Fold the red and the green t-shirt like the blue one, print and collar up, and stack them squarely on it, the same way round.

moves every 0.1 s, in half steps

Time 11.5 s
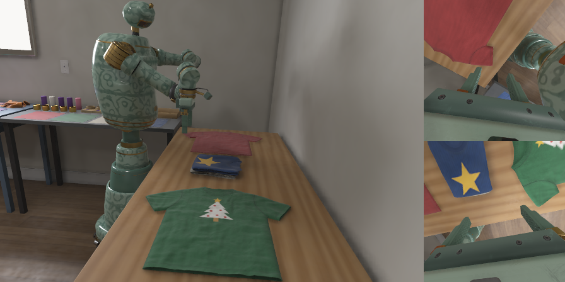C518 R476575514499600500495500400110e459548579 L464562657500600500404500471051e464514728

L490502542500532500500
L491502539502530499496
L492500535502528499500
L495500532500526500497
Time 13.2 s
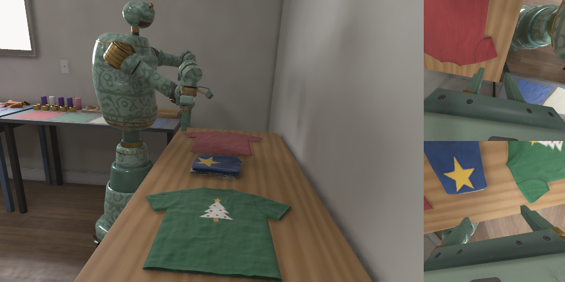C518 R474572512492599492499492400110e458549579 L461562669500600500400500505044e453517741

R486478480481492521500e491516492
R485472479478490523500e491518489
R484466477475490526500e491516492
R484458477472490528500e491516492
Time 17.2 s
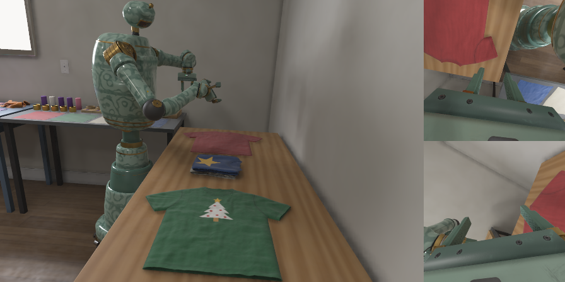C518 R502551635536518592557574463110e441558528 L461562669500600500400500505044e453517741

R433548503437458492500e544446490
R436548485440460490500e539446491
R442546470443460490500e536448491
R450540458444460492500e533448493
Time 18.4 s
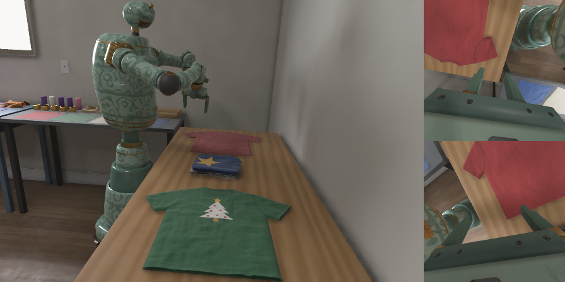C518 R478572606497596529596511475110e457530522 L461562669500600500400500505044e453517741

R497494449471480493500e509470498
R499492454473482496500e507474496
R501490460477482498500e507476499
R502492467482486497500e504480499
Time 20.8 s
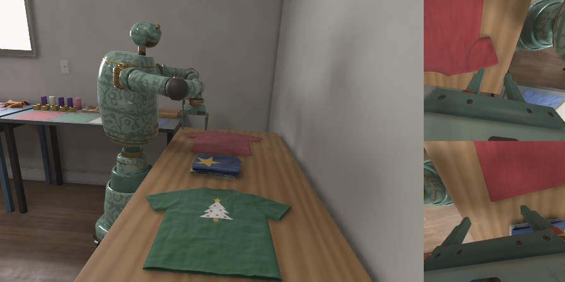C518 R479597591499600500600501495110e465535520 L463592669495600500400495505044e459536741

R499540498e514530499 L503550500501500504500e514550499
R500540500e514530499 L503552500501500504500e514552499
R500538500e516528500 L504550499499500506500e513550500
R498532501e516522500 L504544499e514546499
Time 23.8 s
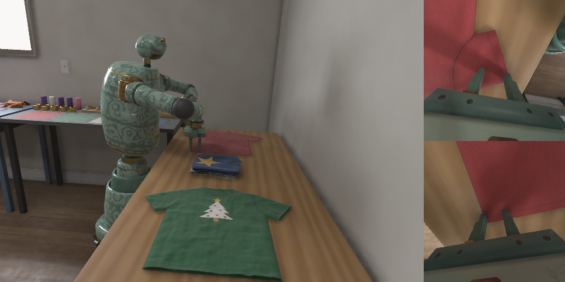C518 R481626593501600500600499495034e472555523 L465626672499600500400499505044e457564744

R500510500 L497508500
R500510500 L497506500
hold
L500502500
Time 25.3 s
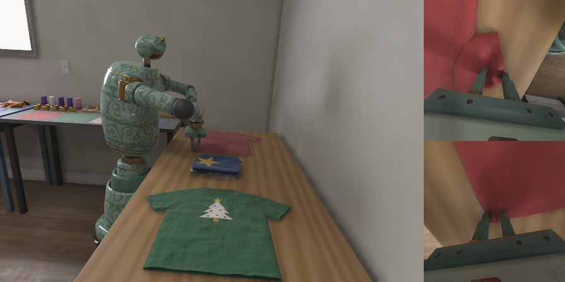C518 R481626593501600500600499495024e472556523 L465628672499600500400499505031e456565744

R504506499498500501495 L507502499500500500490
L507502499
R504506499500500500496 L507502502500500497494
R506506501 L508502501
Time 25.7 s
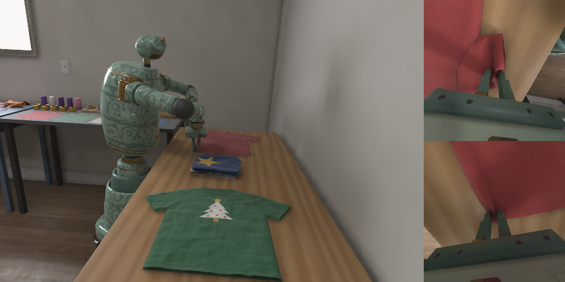C518 R482626593501600500600499495014e472556523 L466628672500600500400500505018e457565744

R504506499501500502495 L507504499500500500494
R504506499 L507504499
R504506499500500500497 L506502501500500500496
R504506499 L508504501
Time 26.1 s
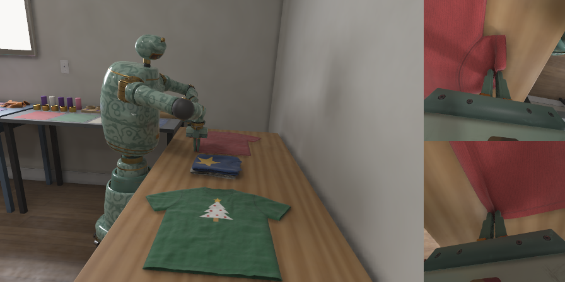C518 R483626593501600500600499495005e472556523 L467628672500600500400500505007e457565744

R504506499 L508504501500500500495
R507506499 L507504499
L507504499
hold
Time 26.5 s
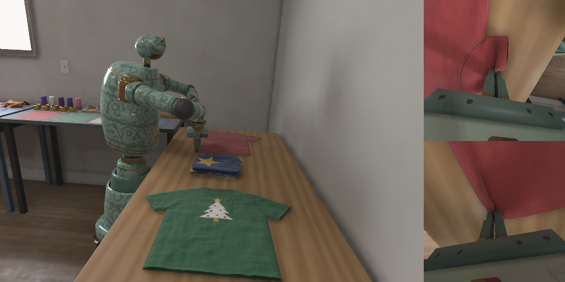C518 R484626593501600500600499495005e472556523 L469628672499600500400499505003e457565743

R502506499
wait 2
R502504499500500503500 L503492500501500502500
R502500499499500506500 L506478501
R503494500501500507500 L507470499501500504500
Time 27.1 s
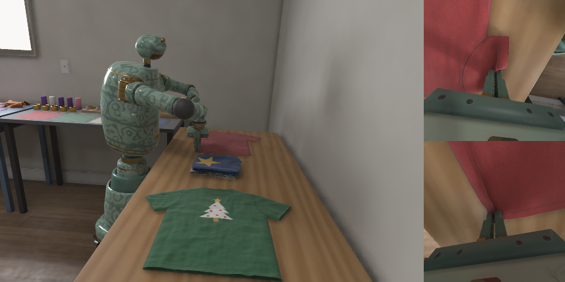C518 R484626593499600500600501495005e472555523 L469625672499600500400499504003e458564743

R503490500501500507500 L507466499501500507500
R504488499502502509500 L514462499499502508500
R504488499500500510500 L520462499500502510500
R507486499499500511500 L524462498500500510500
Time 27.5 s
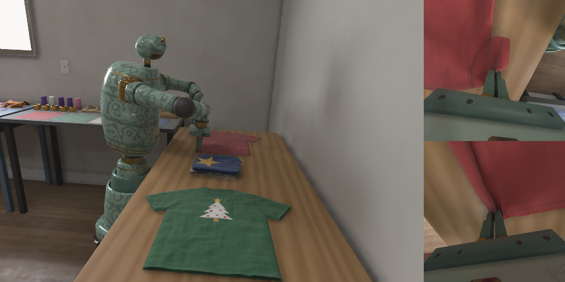C518 R485624593492600500600508495005e472554524 L472618672493600500400493505003e461558742

R508486501500500513500 L532462497500500510500
R510486500501500514500 L537462498502500512500
R512486498501500514500 L543464499502500512500
R514486499501500514500 L549470496502500512500
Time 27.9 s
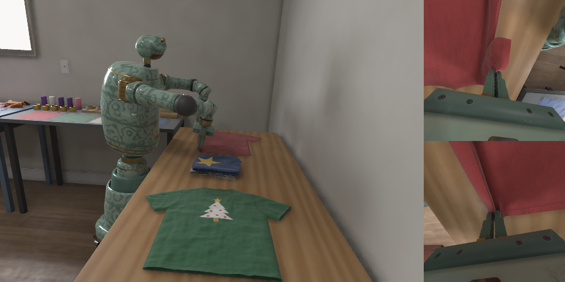C518 R487621592482598501598518495005e474552525 L481609672484599501401484505003e465553739

R516488500501500514500 L553474495500500513500
R516490500500500516500 L557480497500500513500
R516490500500500516500 L560484497500500513500
R514492499501500517500 L560490497500500513500
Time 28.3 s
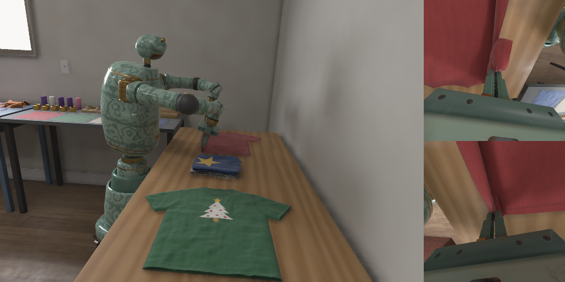C518 R491618593470595501595530496005e475551529 L493605671474597501404474504003e471550733

R516496497501502517500 L559498496500500513500
R514498499501502517500 L559504496500500513500
R516498500501500517500 L554510497501500514500
R513500500500500516500 L550516498503500513500
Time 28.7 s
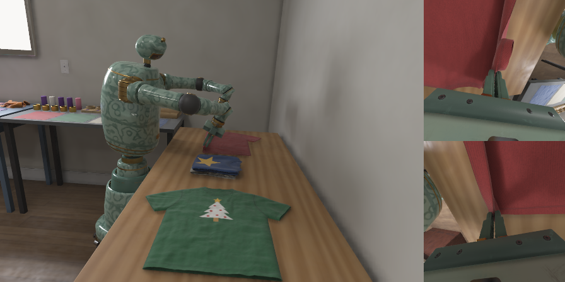C518 R494618592458591502590543495005e477552533 L506606670463593502407463504003e478550724

R512504498500500516500 L547522498502500512500
R510504500501500517500 L540528498500500513500
R510504500503500516500 L534530498500500513500
R507506499501500514500 L527532498502500512500
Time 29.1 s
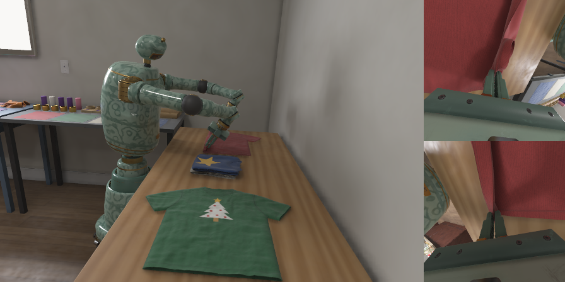C518 R497619592446584503584554496005e479554539 L515611670453588502412453504003e483553712

R504508499500500513500 L522534498502500512500
R503508500500500513500 L514534499500500510500
R501508502500500513500 L510534500500500510500
R500506500500500513500e502522524 L506530501502500509500
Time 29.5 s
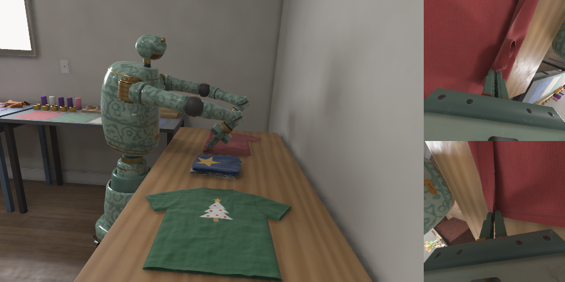C518 R498621592438578503578562496005e480557544 L519619670446584502416446504003e486557702

R500506500500500510500e500530518 L503526500501500507500
R499506498499500506500 L500516500501502504500
R497502500
L500498500500500500500
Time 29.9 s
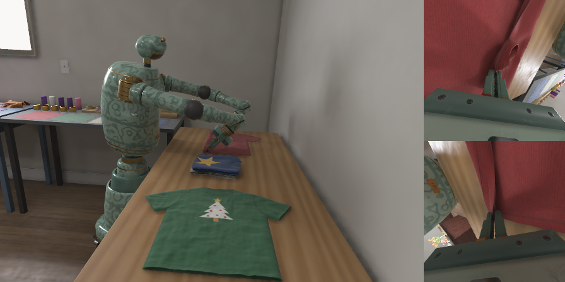C518 R498622592434575503575566496005e480560547 L519622670443582503418443504003e487560697

hold
hold
hold
R500498500501500502500 L497500500
hold
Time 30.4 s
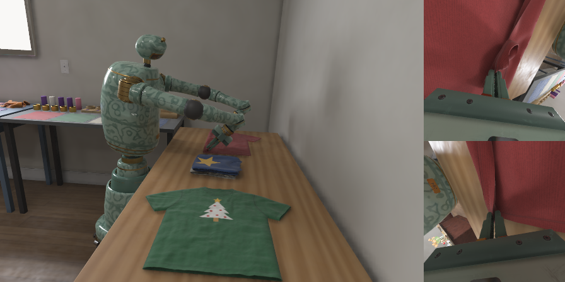C518 R498621592434575504575566496005e480560547 L520622670443582503418443504003e487560697

R497500500
hold
hold
R500498500499500498507 L500498500500500500510
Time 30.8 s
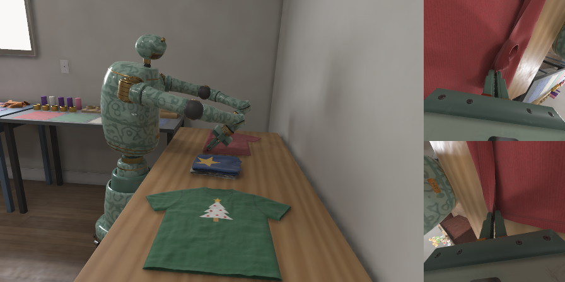C518 R498622592433575504574567496005e480560547 L519622670443582503418443504003e487560697

R501498502499500496500 L500498500499500498500
R503496500501500492513 L503496500499500496513
R503494500500500490500 L503496500501500494500
R504496499500500490500 L506496501501500494500
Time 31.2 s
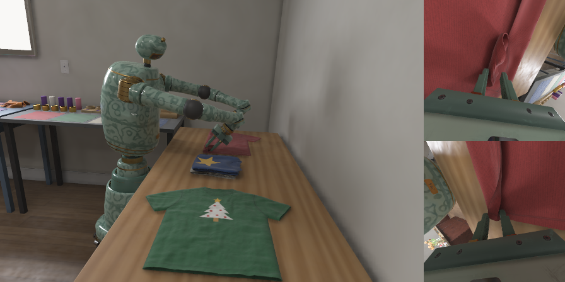C518 R499621592437578503578563496024e480560545 L520622670445583503417445504027e486560698

R513498500500500484500 L514498499500500487500
R520500499499500477500 L524500498499500480500
R523500499498500476500 L527500498499500477500
R523502497498500476500 L528500500499500477500
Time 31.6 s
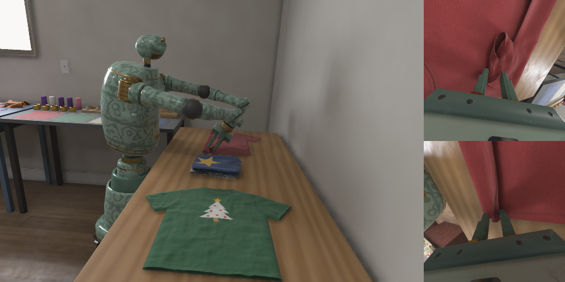C518 R503621592450586503586550495024e479558542 L525622669455590503411455504027e486559701

R524502498498500473500 L528500500498500476500
R524502498498500473500 L527500498497500477500
R523500499500500474500 L527500498499498477500
R523502499498500476500 L529500497499500477500
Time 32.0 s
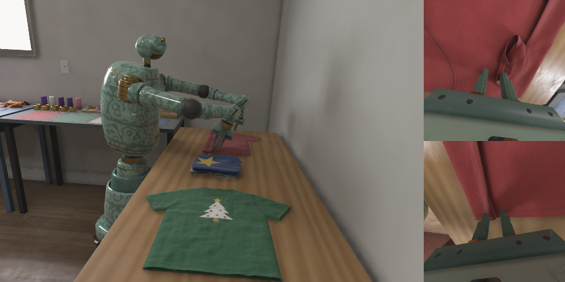C518 R508621592468595502594533495024e478558538 L531622669471596502404471504027e485560705

R524502498497500474500 L529500497498500476500
R524498498500500474503 L527498498499500477504
R524482498501498479500 L520482499498500481500
R527466498499500483506 L516468500499500486507
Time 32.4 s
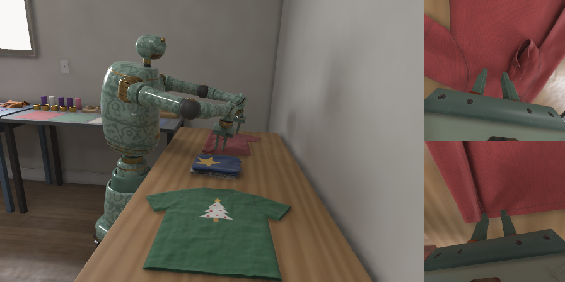C518 R514620591485599501599515495027e477557535 L537621669487599501401487505031e484560708

R528458500497500484500 L514460501500500487500
R528458500499500486504 L513458500500500487505
R529458497500500484500 L514458499498500488500
R527460498500500484500 L513462497498500488500
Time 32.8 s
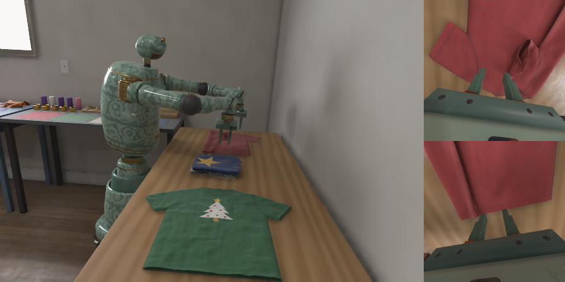C518 R521611591497600500600503495034e478552534 L541613669497600500400497505040e483555711

R516476500 L506478498
L501492502
hold
R499498498
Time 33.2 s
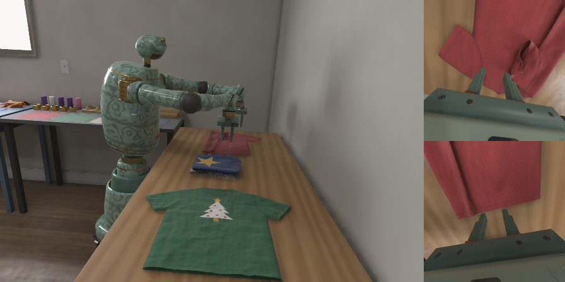C518 R523608591500600500600500495034e478551534 L542610669500600500400500505040e483554712

R499498498
hold
L497498500
hold
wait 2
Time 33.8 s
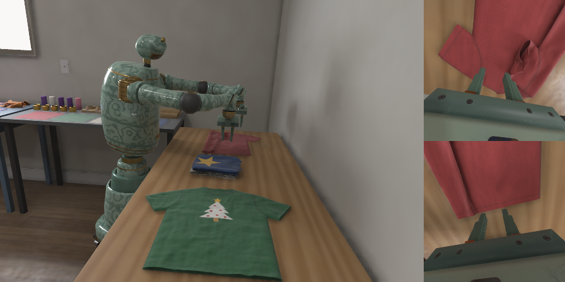C518 R523608591500600500600500495034e478551534 L541610669500600500400500505040e483554712

L477506503500500500508
L457512504500500500516
L448514506
L447514505500500500508
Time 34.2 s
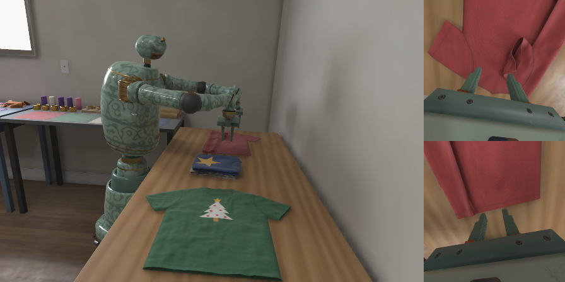C518 R523608591500600500600500495034e478551534 L534612670500600500400500505056e480555718

L449514503
L451516504
L467522504
L481526502
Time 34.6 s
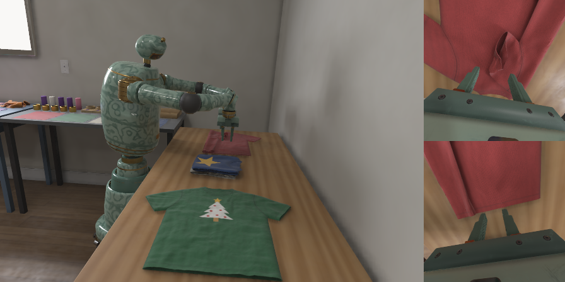C518 R523608591500600500600500495034e478551534 L525616670500600500400500505064e476557725

L489528499
L490530500
L490530500
L493526501
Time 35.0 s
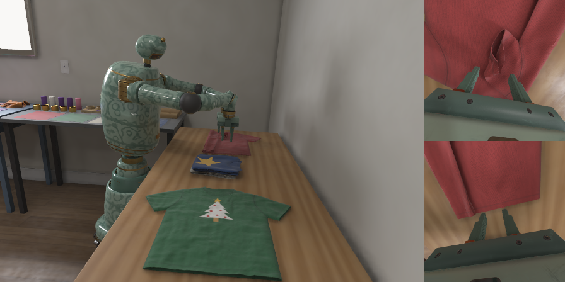C518 R523608591500600500600500495034e478551534 L523622670500600500400500505064e475561725

L507516499
L527504498
L534500498
L534498498
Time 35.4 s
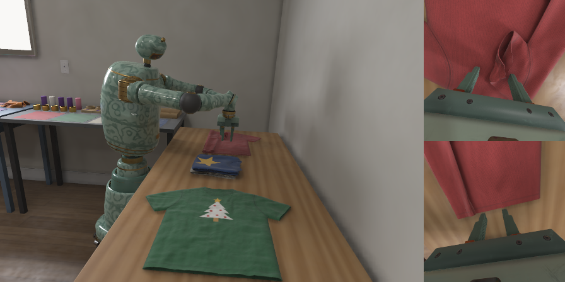C518 R523608591500600500600500495034e478551534 L527625670500600500400500505064e477562722

L534498498
L534498498
L534498498
L534498498
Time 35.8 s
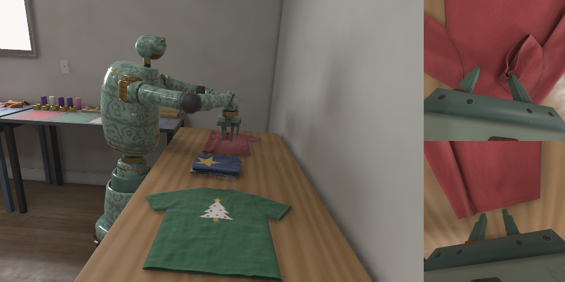C518 R523608591500600500600500495034e478551534 L535625670499600500400499505064e480563716

L534498498
L534500498
L534500498
L534496498499498498492
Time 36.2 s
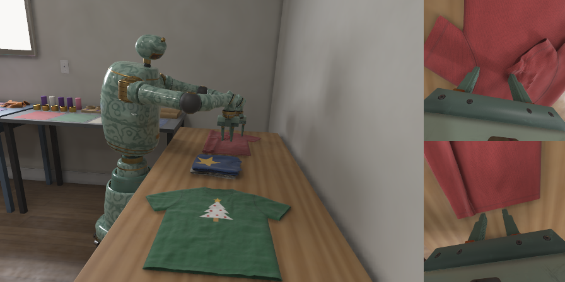C518 R523608591500600500600500495034e478551534 L542625669499600500400499505064e483563710

L524480498
L512464498502500499493
L506456501
L506456501500500500493
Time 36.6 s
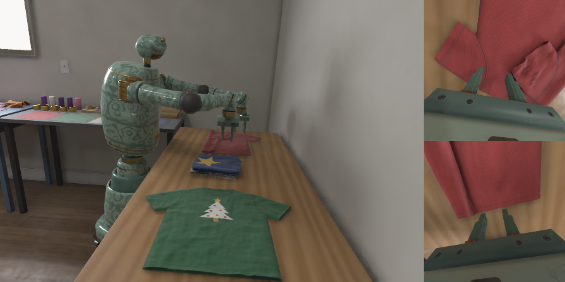C518 R523608591500600500600500495034e478551534 L546619669500600501400500505049e484559707

L506456501
L504458499
L502474499
hold
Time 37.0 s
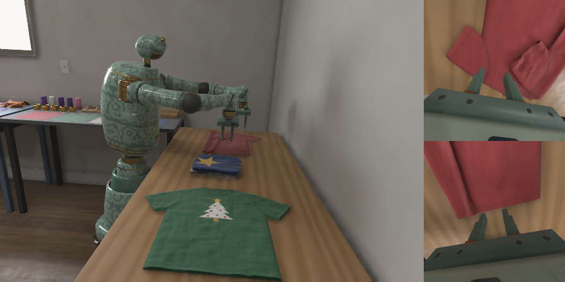C518 R523608591500600500600500495034e478551534 L547611669500600500400500504042e485555706

hold
hold
B502500500
B506500500
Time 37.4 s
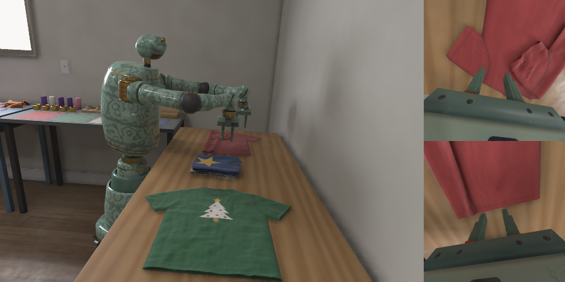C518 R523608591500600500600500495034e478551534 L548611669500600500400500504042e486555706

B510500501
B514500501
B516500501
B517500501
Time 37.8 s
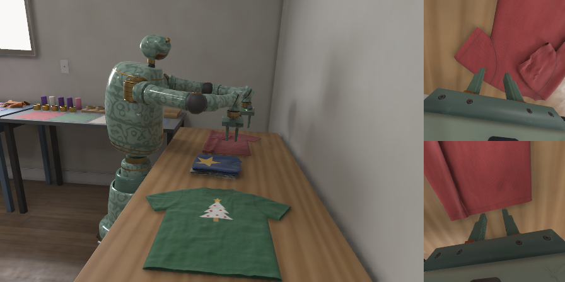C518 R530608591500600500600500495034e484551534 L554611669499600500400499504042e491555706

B516500501
B515500501
B512500500
B508500500
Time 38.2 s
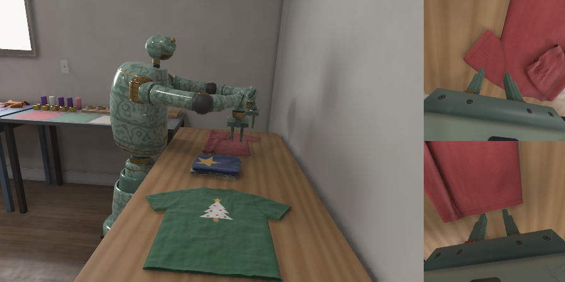C518 R536609591500600500600500495034e490551534 L560611669499600500400499504042e497555706

B504500500
hold
hold
hold
hold
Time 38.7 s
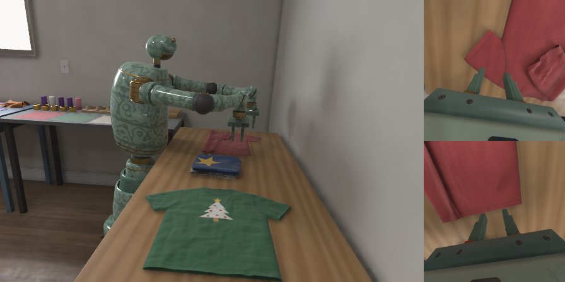C518 R536608591500600500600500495034e491551534 L561611669500600500400500504042e498555706

R507508499 L506508501
R516518500 L511516501
R521526501 L517524499
R524530498 L520526499
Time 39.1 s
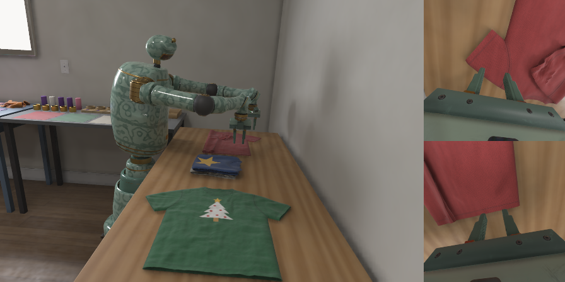C518 R539612591500600500600500495034e492553536 L563614669499600500400499504042e499557703

R527532498 L520528499
R528534500 L521530501
R527534498 L523532499
R527530498 L523530499500502497500
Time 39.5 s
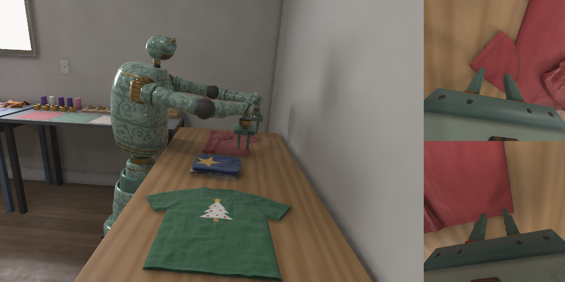C518 R545620591500600500600500495034e493558541 L568621669499600500400499504042e500559694

R523526499 L519524498
R517522499 L514518499
R510516500499500498500 L507514499
R503510500 L503510500
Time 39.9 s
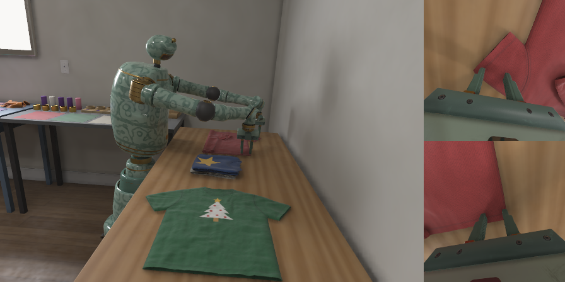C518 R550625590500600500600500495034e493561546 L571626669500600500400500505042e501560686

R498508501 L501508502
R499508498 L498508501
hold
hold
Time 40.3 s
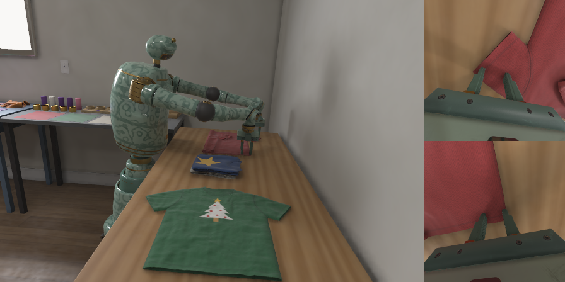C518 R550626590500600500600500495034e493562546 L571628669500600500400500505042e501561685

hold
hold
R497504500 L497502500
R494504499500500500494 L494504499500500500494
R493504501 L493502501
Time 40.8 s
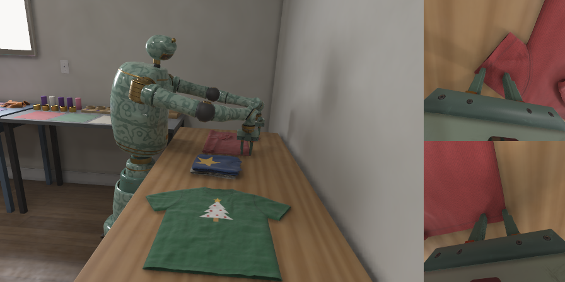C518 R549626590500600500600500495029e493562546 L570628669500600500400500505036e501561686

R493504501500500500495 L493502501500500500494
R494504499 L493502501
R494504499500500500495 L493502501500500500494
R492504499 L491502502
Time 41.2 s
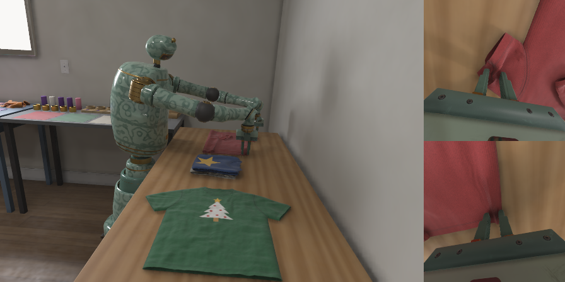C518 R548626591500600500600500495019e493562545 L569628669500600500400500505024e500562690

R493504498500500500496 L493502501498500501494
R493504498 L493502501
R494504499500500500495 L493502501500498500494
R493504501 L491502502
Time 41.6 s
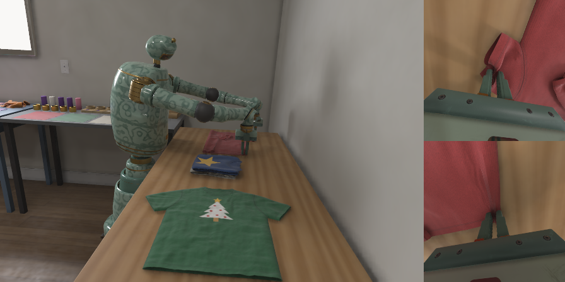C518 R547626591500600500600500495010e493562544 L568628669500600500400500505012e500563693

R492504499498500501497 L491502502500500500496
R492504499 L493502501
R494504499 L493502501
R494504499
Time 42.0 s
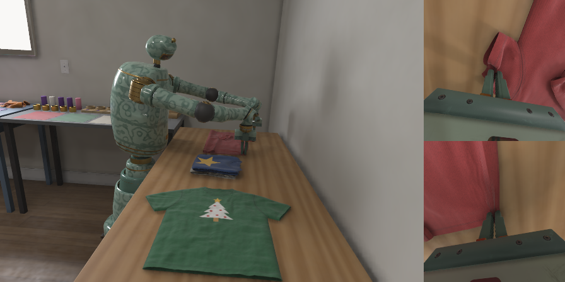C518 R546626591500600500600500495006e493562543 L566628669501600500400501505006e499563696

hold
hold
L498502501500500500495
hold
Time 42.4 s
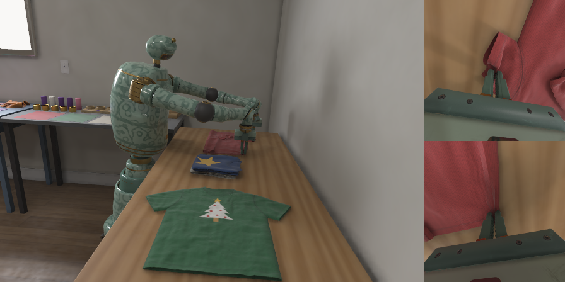C518 R546626591500600500600500495006e493562543 L566628669501600500400501505003e499563696

hold
hold
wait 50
R497500500500500497500 L498490501
R496494498 L496478501500500497500
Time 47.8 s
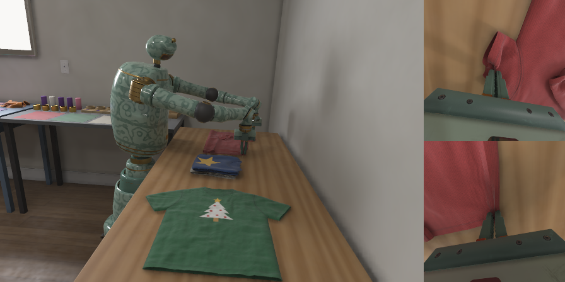C518 R546626591501600500600499496005e493562542 L566627669501600500400501505003e499563697

R494490499501500494500 L493468501499500493500
R493486501501500492500 L488466502501500492500
R493484501500500490500 L484464500500500490500
R492484499500500490500 L480464501500500490500
